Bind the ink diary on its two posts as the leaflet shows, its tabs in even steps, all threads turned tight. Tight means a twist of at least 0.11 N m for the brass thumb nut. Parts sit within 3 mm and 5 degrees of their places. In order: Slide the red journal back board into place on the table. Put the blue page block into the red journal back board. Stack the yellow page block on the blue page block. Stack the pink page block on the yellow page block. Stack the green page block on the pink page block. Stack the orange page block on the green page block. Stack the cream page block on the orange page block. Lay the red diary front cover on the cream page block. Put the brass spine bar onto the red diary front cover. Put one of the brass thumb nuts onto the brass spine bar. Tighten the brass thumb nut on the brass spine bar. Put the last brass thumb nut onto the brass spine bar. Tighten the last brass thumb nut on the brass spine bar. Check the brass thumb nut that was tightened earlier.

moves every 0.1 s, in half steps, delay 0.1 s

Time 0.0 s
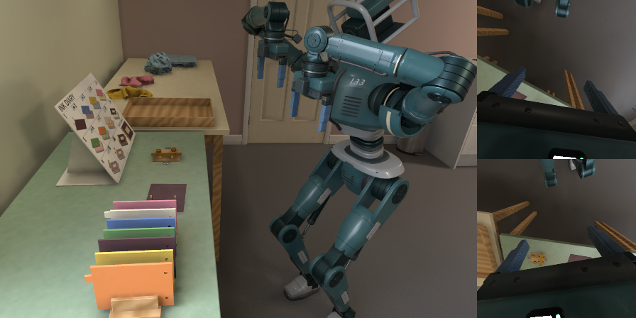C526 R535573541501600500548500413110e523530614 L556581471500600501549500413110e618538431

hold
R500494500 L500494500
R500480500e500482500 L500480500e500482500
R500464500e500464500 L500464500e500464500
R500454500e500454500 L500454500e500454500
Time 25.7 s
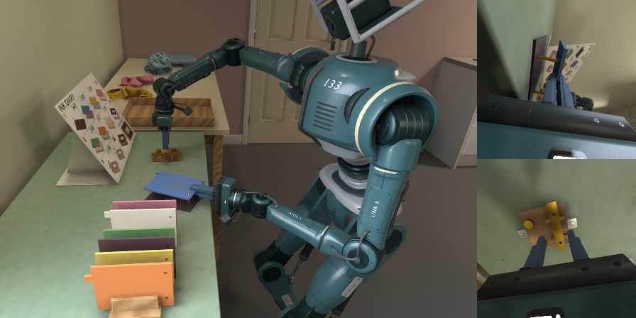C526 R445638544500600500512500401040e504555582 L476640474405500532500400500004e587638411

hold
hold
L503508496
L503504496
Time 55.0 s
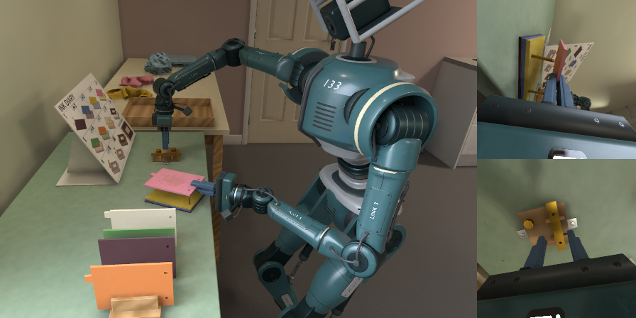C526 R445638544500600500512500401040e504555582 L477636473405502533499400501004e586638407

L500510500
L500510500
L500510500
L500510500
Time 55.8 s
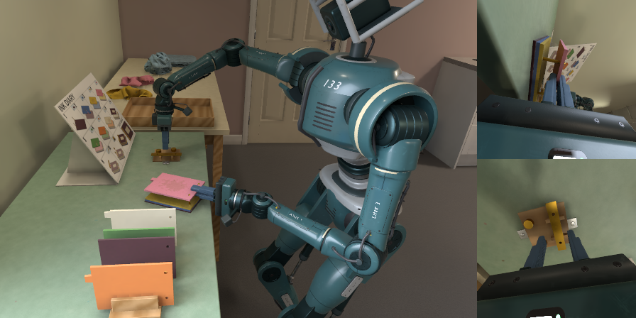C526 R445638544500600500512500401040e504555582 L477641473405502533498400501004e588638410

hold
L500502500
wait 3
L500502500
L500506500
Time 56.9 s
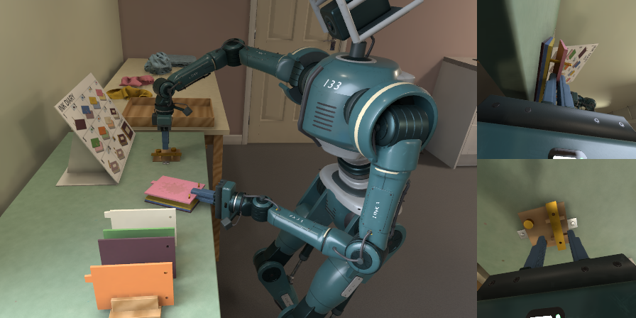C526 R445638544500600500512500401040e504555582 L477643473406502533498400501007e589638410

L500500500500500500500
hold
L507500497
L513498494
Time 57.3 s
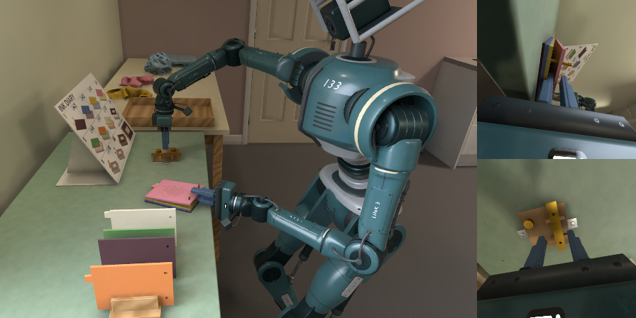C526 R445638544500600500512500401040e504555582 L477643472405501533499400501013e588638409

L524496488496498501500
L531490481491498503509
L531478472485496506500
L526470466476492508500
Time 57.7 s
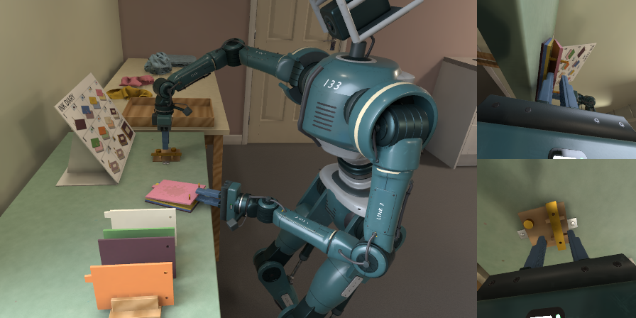C526 R445638544500600500512500401040e504555582 L482642469405502532500400506020e594637405

L519470458468490509500
L512472451466490509500
L505480444464490508500
L500492439464490508500
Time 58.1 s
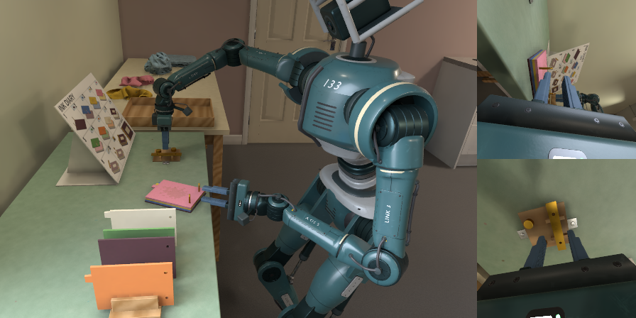C526 R445638544500600500512500401040e504555582 L486636461403502526505404526022e595636398

L498498437464488508500
L498500437464488508500
L496500435465490507500
L496500435465490507500
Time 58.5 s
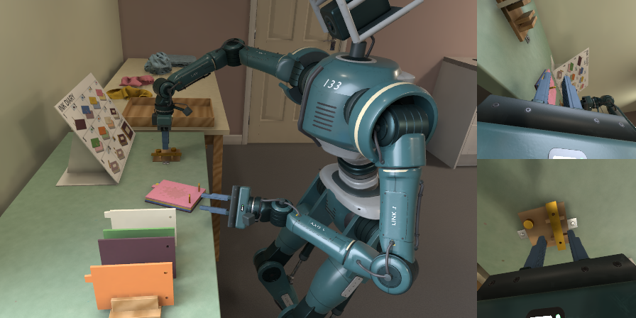C526 R445638544500600500512500401040e504555582 L486635446401501516508417555022e597632387

L496500435465490507500
L498500437465488505500
L498500437465488503500e500478462
L496500435463490502500
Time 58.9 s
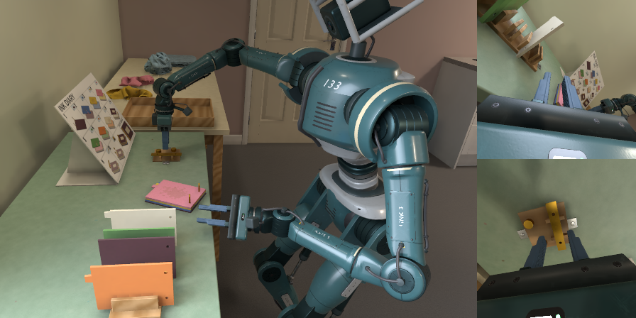C526 R445638544500600500512500401040e504555582 L485635432400501508506434575022e598627379

L496500435463490502500
L498502437463488502500
L497502441464488500500
L495500442464490500500
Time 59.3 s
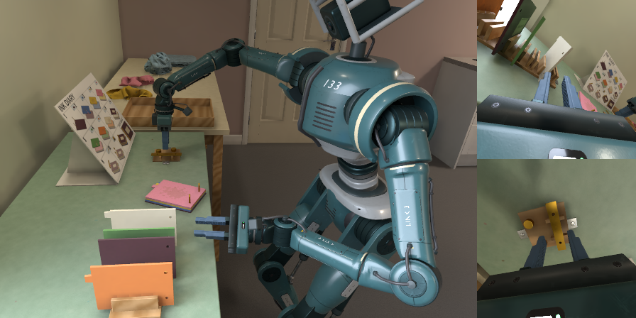C526 R445638544500600500512500401040e504555582 L485635418400501500500458591022e598622372

L492500450464490500500
L489500456466488499500
L488500460466488497500
L490500464468490497500
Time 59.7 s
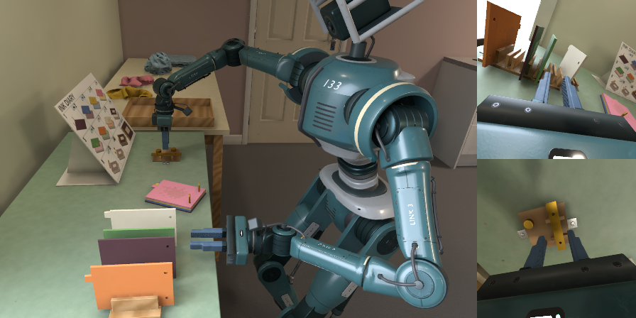C526 R445638544500600500512500401040e504555582 L483635407400500492492484598022e597620369

L494500475476494498500
L496502485484496497500
L497502491
hold
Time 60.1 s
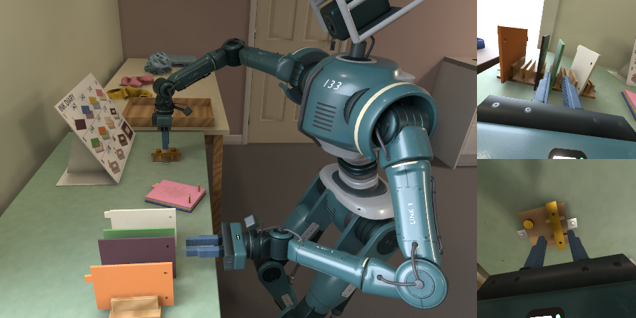C526 R445638544500600500512500401040e504555582 L481635402401500488488499599022e596619368

hold
hold
L488498498498500500500
L476498498
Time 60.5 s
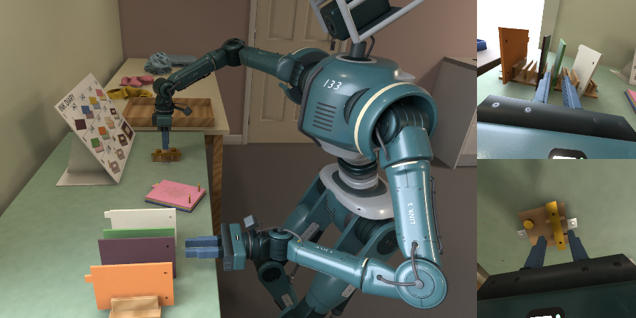C526 R445638544500600500512500401040e504555582 L480635402401501488488501599022e596619368

L464498496498500500500
L458500495
L464500496
L474500498
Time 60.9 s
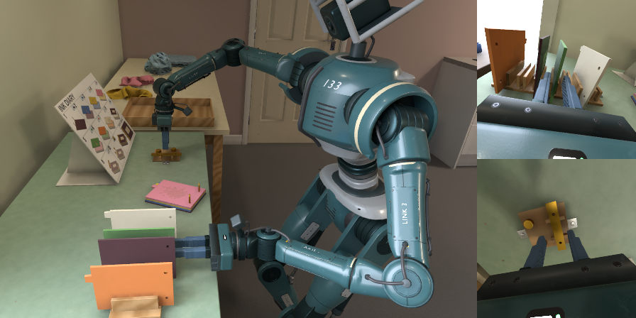C526 R445638544500600500512500401040e504555582 L472634401401501488488502599022e590621370

hold
L496500499
hold
L500500500500500500478
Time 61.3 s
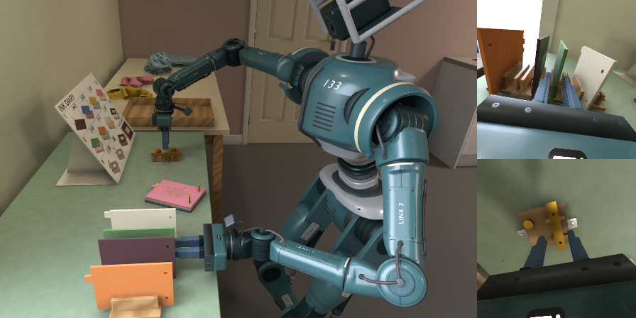C526 R445638544500600500512500401040e504555582 L471634401401501488488502599022e588621370

hold
hold
hold
hold
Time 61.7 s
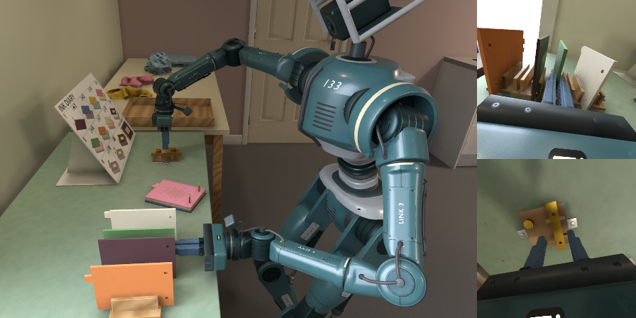C526 R445638544500600500512500401040e504555582 L471634401401501488488502599005e588621370

hold
Le491490491
Le483480479
Le478474474
L500500502e475474476
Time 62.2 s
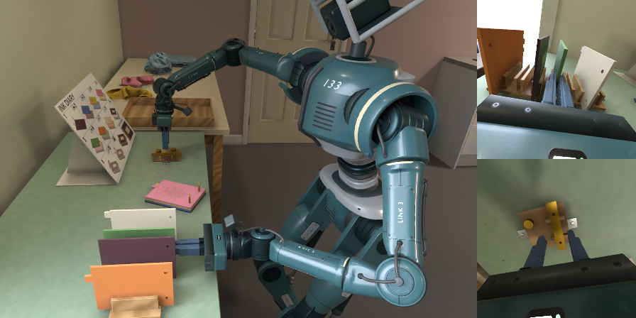C526 R445638544500600500512500401040e504555582 L471634401401501488488502599004e585617367

Le475472478
L502490500
L504476499
L506452501
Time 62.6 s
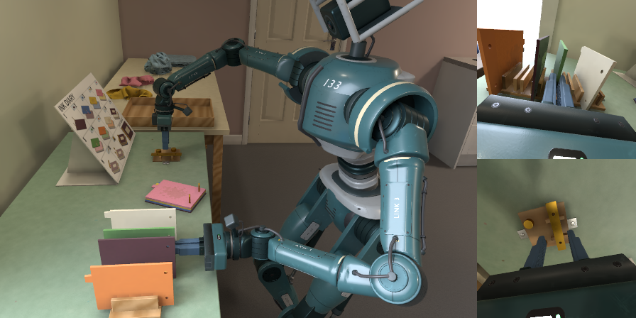C526 R445638544500600500512500401040e504555582 L471633401401501488488502599004e583613363

L510428502e498470473
L512412502
L514408502500502500500
L515414506506504501500
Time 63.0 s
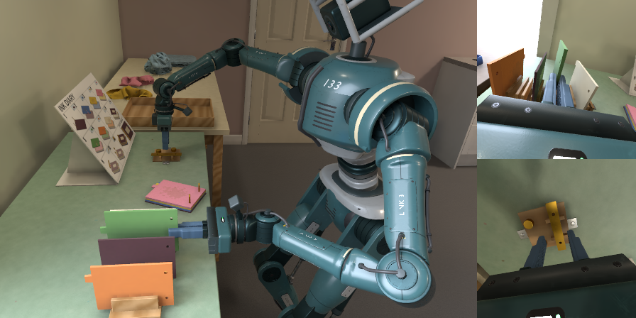C526 R445638544500600500512500401040e504555582 L473620401401501488488501599004e582608359

L516426517516504503500
L511450532524506504500
L507474548530508503500
L503490559534510503500
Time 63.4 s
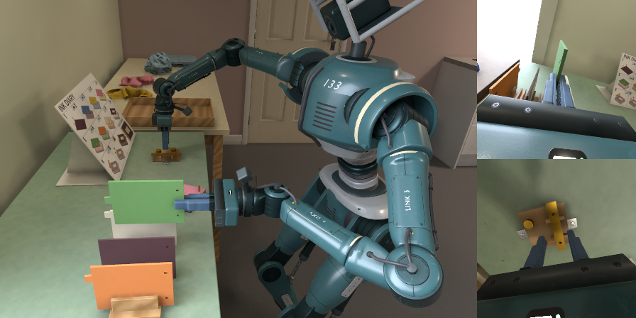C526 R445638544500600500512500401040e504555582 L476604406400501492492488599004e581605357

L502498563536510504500
L500502563536510502500
L500506563536510500500
L500514561536510500500
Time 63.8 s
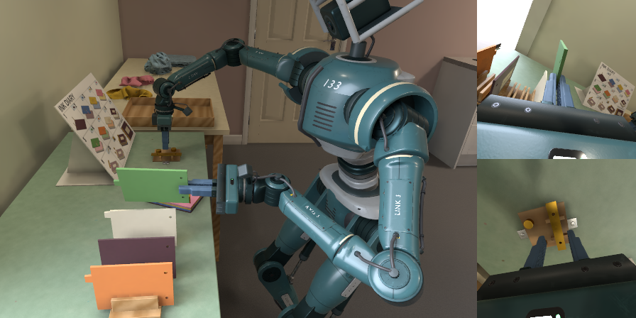C526 R445638544500600500512500401040e504555582 L476603420400501499499462592004e578613364

L501522559536510500500
L499528557536510500500
L499528555535510499500
L499528555535510497500
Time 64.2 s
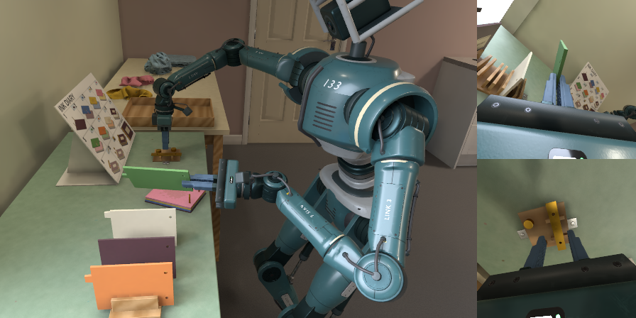C526 R445638544500600500512500401040e504555582 L476609432400501507505438578004e578622373

L501530555535510495500
L501532555535510495500e504528541
L501530557535510495500e506526541
L499530557535510495500e507526546
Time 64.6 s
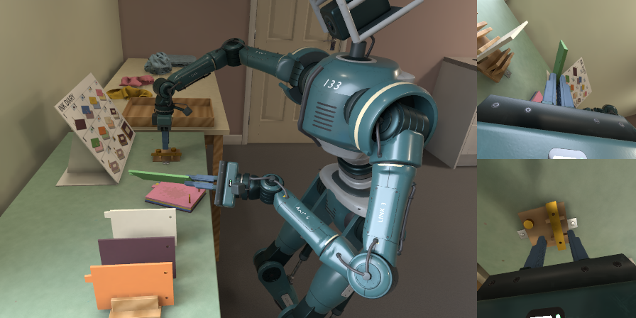C526 R445638544500600500512500401040e504555582 L476615444401501514508419559004e579628383

L499530555535510495500
L501530555535510493500
L501530555535510493500
L501530555533510493500
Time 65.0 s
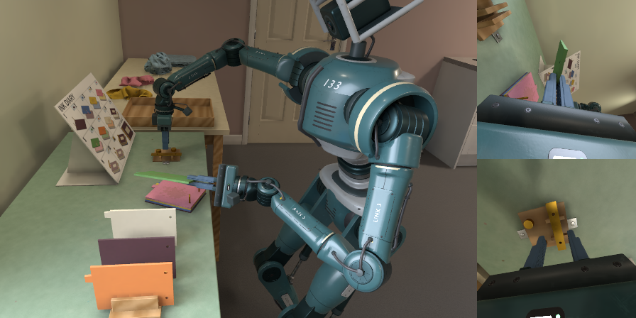C526 R445638544500600500512500401040e504555582 L476622457402501521507406535004e582633393

L501530555534510491500
L500530553532510491500
L500530549530510491500
L500530536523506494500
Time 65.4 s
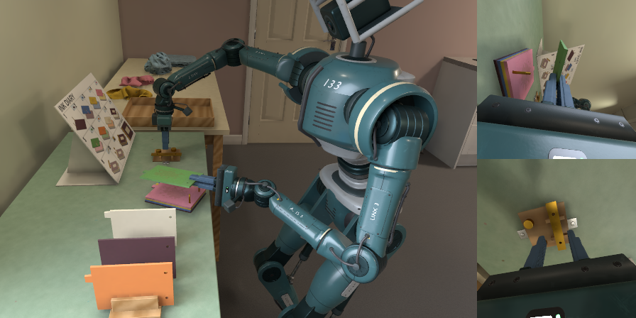C526 R445638544500600500512500401040e504555582 L476629468404501529502401510004e584637404

L500530522515504496500
L500524510
L500516502
L500510500
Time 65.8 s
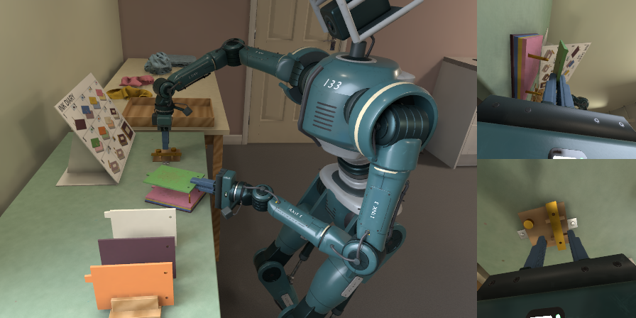C526 R445638544500600500512500401040e504555582 L476635473405500531500400500004e587638410

hold
L500500500
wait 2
L500500500
L502504498
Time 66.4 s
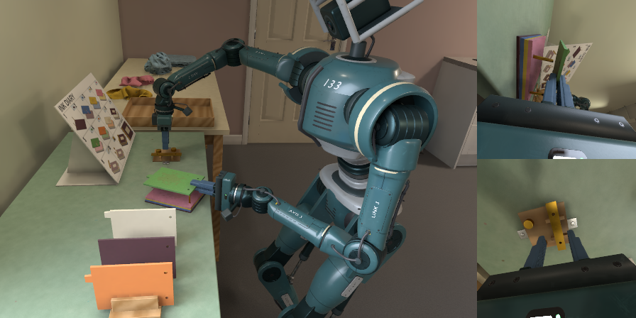C526 R445638544500600500512500401040e504555582 L476636473405501531500400501004e588638410

L504508499
L504508499498500498500
L502508500
L500510500
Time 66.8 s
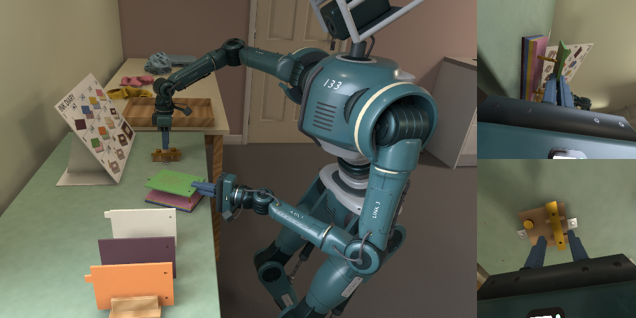C526 R445638544500600500512500401040e504555582 L477637473405502531499400502004e588638410

L500510500e500500502
L500510500e497500495
L500510500e496500497
L500510500e502500502
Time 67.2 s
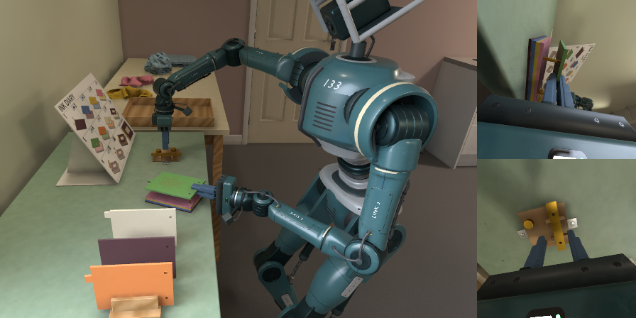C526 R445638544500600500512500401040e504555582 L477640473405502531499400501004e588638410

L500508500e503500505
L500508500e503502505
Le501502504
hold
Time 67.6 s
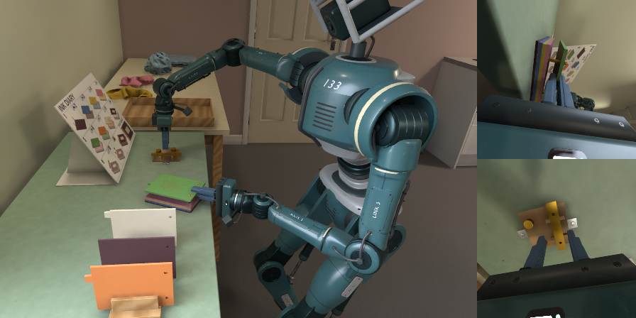C526 R445638544500600500512500401040e504555582 L477641473405502531498400501004e589639410

hold
L500502500e497498495
L500502500500500500510e493498491
L500502500500500500509e495498493
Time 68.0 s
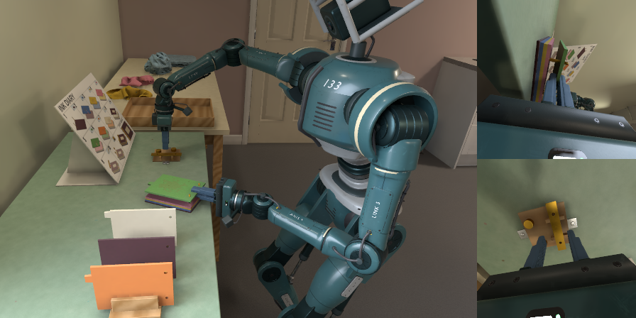C526 R445638544500600500512500401040e504555582 L477642473405502531498400502006e588638410

Le498500498
hold
hold
L507500497
L513500494
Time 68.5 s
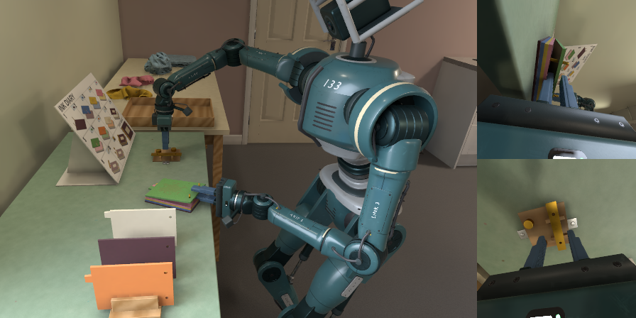C526 R445638544500600500512500401040e504555582 L477642473405502531498400501013e588638409

L525496486498498502500
L534490477493498503509
L535480461483496505500
L529472444474492508500
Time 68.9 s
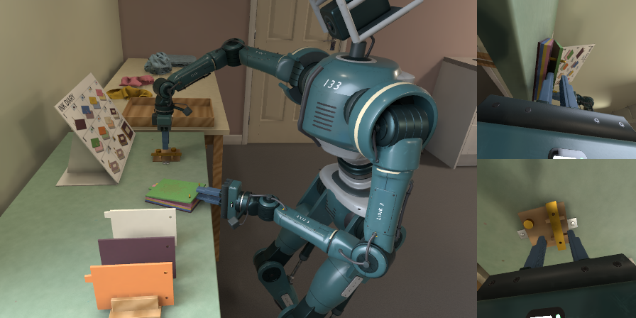C526 R445638544500600500512500401040e504555582 L483640469405502530500400505021e594637404

L521474432470490509500
L514478423466490509500
L505488418466490509500e508476435
L500496413464490508500
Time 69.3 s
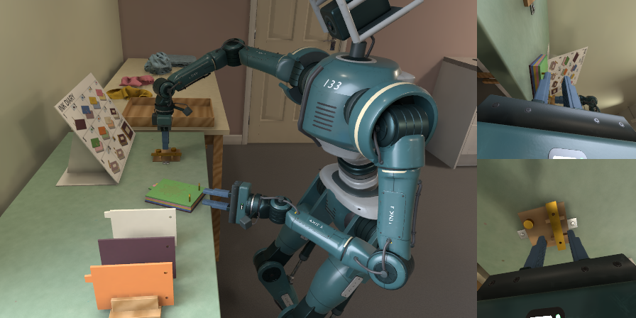C526 R445638544500600500512500401040e504555582 L487635453403502524505404529022e597633390

L498498413464490508500
L500498413464490508500
L500502413465490507500
L500502413465488507500
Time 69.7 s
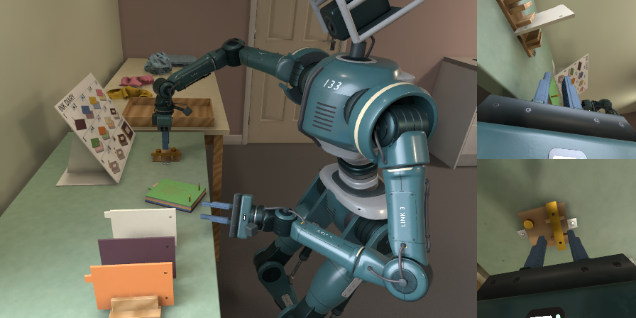C526 R445638544500600500512500401040e504555582 L487635434401501516508416554022e600626378

L500500413465488507500
L500500413463490504500
L500502413463490502500
L500502413463488502500
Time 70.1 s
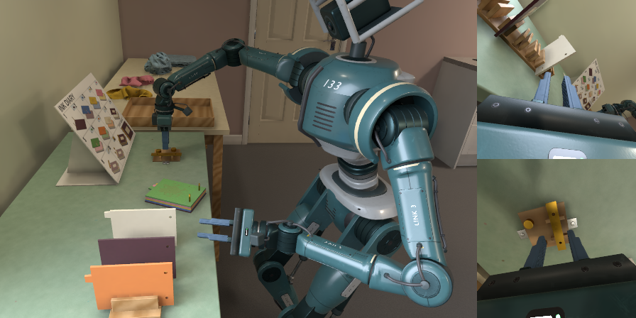C526 R445638544500600500512500401040e504555582 L487634415400501509506434575022e603619369

L500502413465488503500e506462462
L499500415465490503500
L497500418464490500500
L496502422464488500500
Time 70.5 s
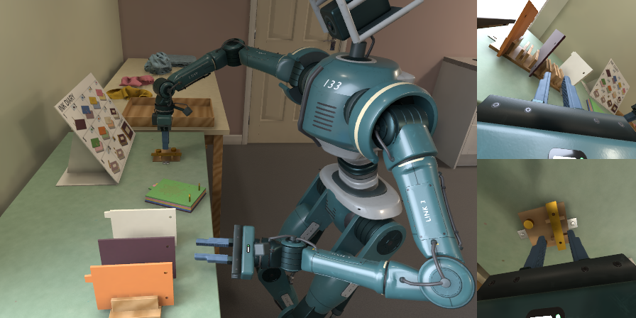C526 R445638544500600500512500401040e504555582 L487635399400500502501454589022e604613363

L495500432464488500500
L491500440464490498500
L490500446466490497500
L492500450468490497500
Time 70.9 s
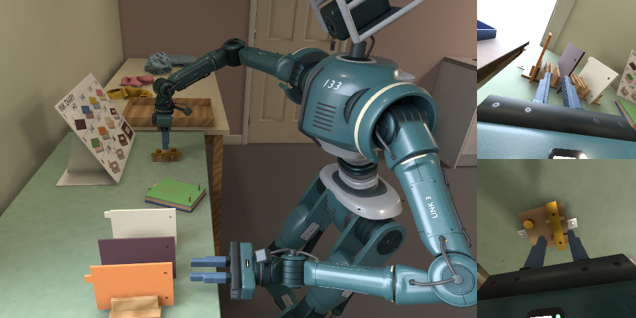C526 R445638544500600500512500401040e504555582 L485634382400500493493484598022e604607359

L493500465476492498500
L496500477484494499500
L498500489492498499500
hold
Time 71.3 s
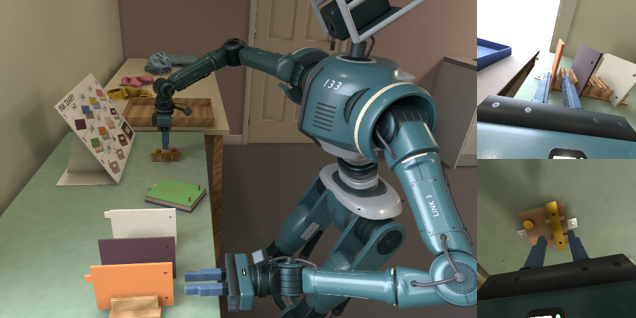C526 R445638544500600500512500401040e504555582 L484635375401500488488500599022e604606358

hold
hold
L488500500
L476500498498500498500
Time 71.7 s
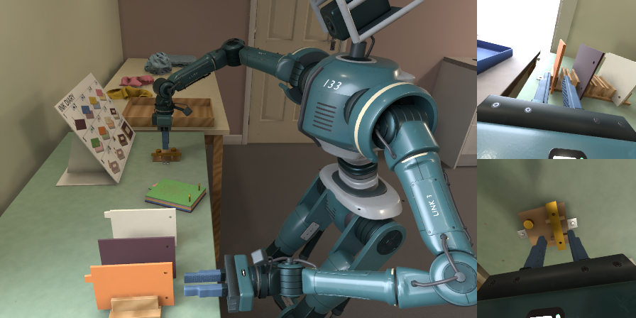C526 R445638544500600500512500401040e504555582 L483634375401500488488500599022e603607358

L464498496
L458498497498500500500
L464500496
L476500498
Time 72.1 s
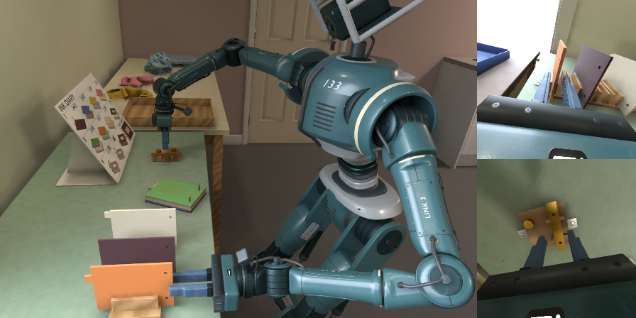C526 R445638544500600500512500401040e504555582 L475634374401501488488501599022e597610360

L488500498
hold
hold
L500500500500500500478
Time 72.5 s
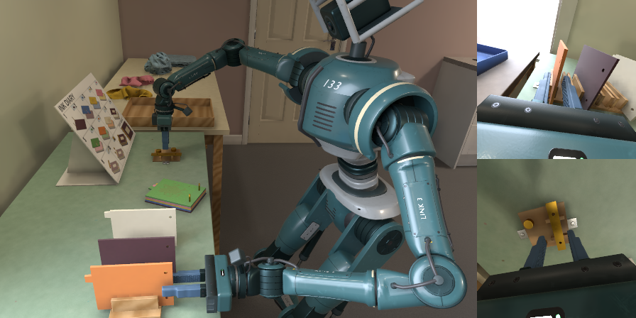C526 R445638544500600500512500401040e504555582 L474634374401501488488501599022e596611360

hold
hold
hold
hold
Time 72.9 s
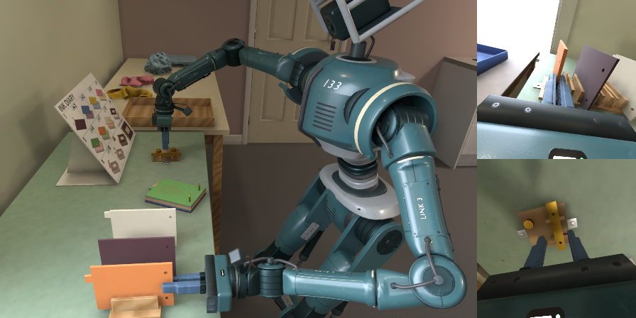C526 R445638544500600500512500401040e504555582 L474634374401501488488501599005e596611360

hold
hold
Le493488491
Le488480484
L500500500e488480484
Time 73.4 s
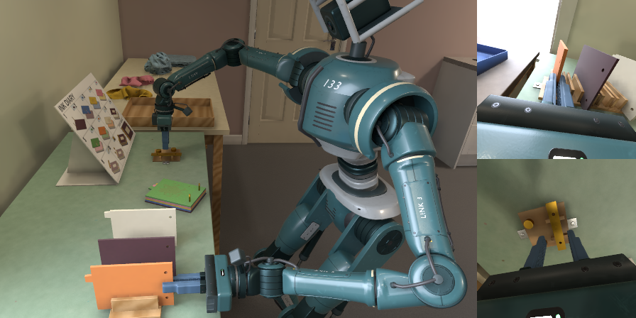C526 R445638544500600500512500401040e504555582 L474634374401501488488502599004e595609359

L502492500
L504480501
L506458499
L510432502500500500500
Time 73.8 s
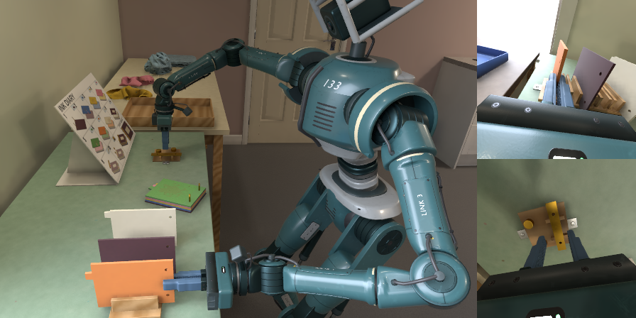C526 R445638544500600500512500401040e504555582 L474631374401501488488501599004e595606357

L512414502
L514406502
L515410508506502501500
L515424523514504502500
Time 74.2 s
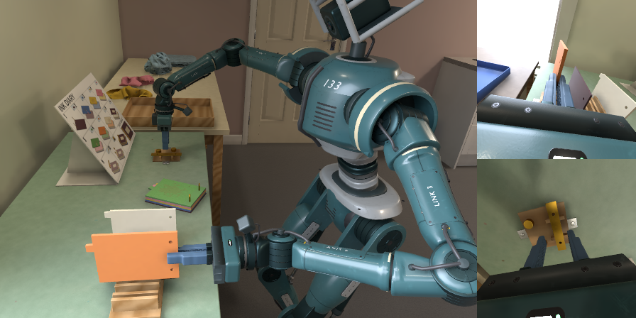C526 R445638544500600500512500401040e504555582 L477611375401501488488500599004e598593350

L512446542522506503500
L506470562530508505500
L500488575534510503500
L497496581536510502500
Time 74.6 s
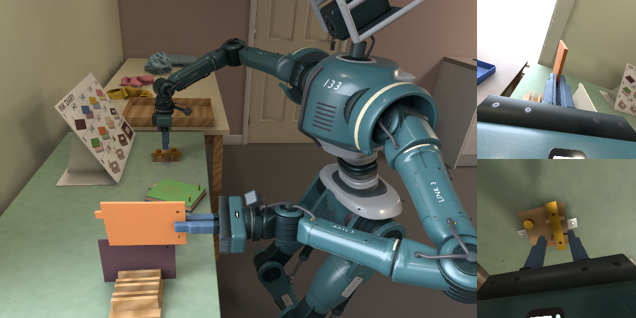C526 R445638544500600500512500401040e504555582 L479603387400501494494479598004e596595350

L497500583536510502500
L499504583536510502500
L499512583536510502500
L497518581534510501500
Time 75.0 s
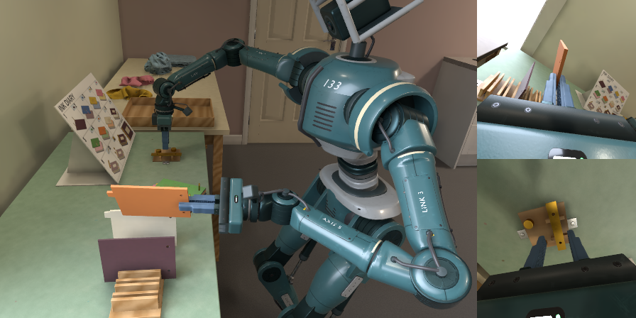C526 R445638544500600500512500401040e504555582 L479604403400501500500456590004e592603355

L498524579535510499500
L500530579537510498500
L498532577535510497500
L498530577535510497500
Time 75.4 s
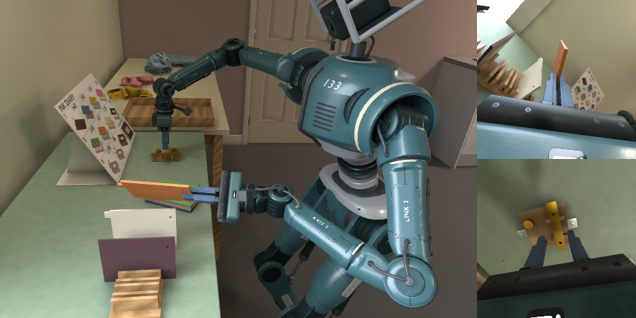C526 R445638544500600500512500401040e504555582 L478610422400501509506431573004e588619368

L498530575535510497500
L500530577535512495500
L498530577535510495500
L498530577535510495500e498536564
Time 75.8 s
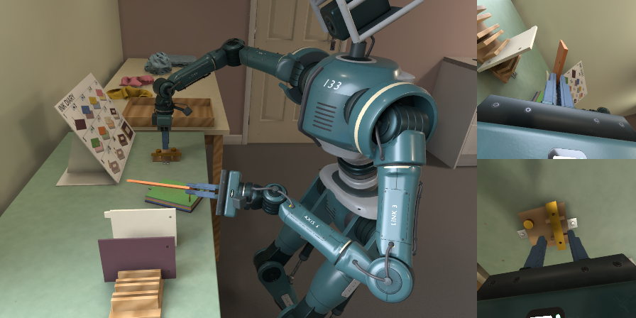C526 R445638544500600500512500401040e504555582 L478617439401500516508415551004e588629382

L500530579535510493500
L500530577535510493500
L498532577536510492500
L498530577534510491500
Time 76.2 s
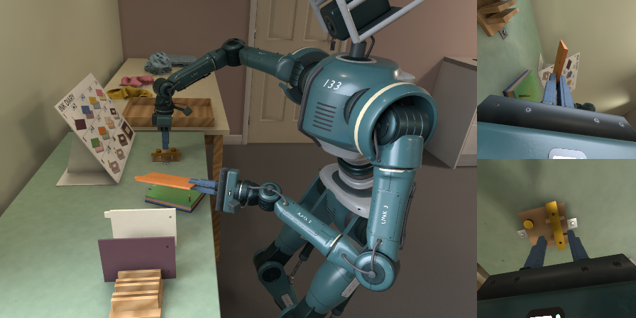C526 R445638544500600500512500401040e504555582 L477624456403500523506404526004e588636397

L498530575534510491500
L499530569532510493500e503512557
L499530555523508494500e495504534
L501532535515506494500e494502515
